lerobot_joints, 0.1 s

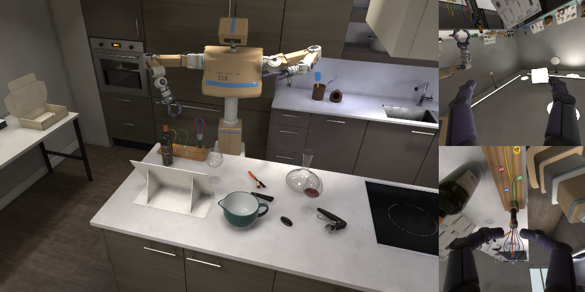R joints 107 81 -109 119 -60 15 -24, 341 -337 278, 19 46 -86, -91 41 1, 24, tips 0 -21 130, 0 20 131. L joints 55 113 -57 142 9 22 -4, 329 246 559, 57 -82 -7, 81 54 20, 126, tips 0 75 146, 0 -74 147. Torso joints 745. Base. Camera 2128 49 1190, -84 -5 -53, -7 100 2
{"right_j1.pos": 106.8, "right_j2.pos": 80.6, "right_j3.pos": -108.9, "right_j4.pos": 118.9, "right_j5.pos": -59.6, "right_j6.pos": 15.3, "right_j7.pos": -24.0, "right_grip.pos": 19, "right_thumb_x.pos": 0.0, "right_thumb_y.pos": -20.7, "right_thumb_z.pos": 129.9, "right_index_x.pos": 0.0, "right_index_y.pos": 19.9, "right_index_z.pos": 130.6, "left_j1.pos": 55.5, "left_j2.pos": 113.0, "left_j3.pos": -57.4, "left_j4.pos": 141.9, "left_j5.pos": 8.9, "left_j6.pos": 22.4, "left_j7.pos": -4.4, "left_grip.pos": 100, "left_thumb_x.pos": 0.0, "left_thumb_y.pos": 74.6, "left_thumb_z.pos": 146.0, "left_index_x.pos": 0.0, "left_index_y.pos": -74.1, "left_index_z.pos": 146.5, "t1.pos": 744.6, "forward.pos": 0.0, "left.pos": 0.0, "turn_left.pos": 0.0}

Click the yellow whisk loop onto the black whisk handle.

{"right_j1.pos": 103.5, "right_j2.pos": 83.5, "right_j3.pos": -111.0, "right_j4.pos": 110.9, "right_j5.pos": -60.5, "right_j6.pos": 19.4, "right_j7.pos": -40.9, "right_grip.pos": 19, "right_thumb_x.pos": 0.0, "right_thumb_y.pos": -20.7, "right_thumb_z.pos": 129.8, "right_index_x.pos": 0.0, "right_index_y.pos": 20.6, "right_index_z.pos": 130.6, "left_j1.pos": 55.5, "left_j2.pos": 113.0, "left_j3.pos": -57.4, "left_j4.pos": 141.9, "left_j5.pos": 8.9, "left_j6.pos": 22.3, "left_j7.pos": -4.4, "left_grip.pos": 100, "left_thumb_x.pos": 0.0, "left_thumb_y.pos": 74.6, "left_thumb_z.pos": 146.0, "left_index_x.pos": 0.0, "left_index_y.pos": -74.1, "left_index_z.pos": 146.5, "t1.pos": 744.6, "forward.pos": 0.1, "left.pos": 0.1, "turn_left.pos": 0.0}
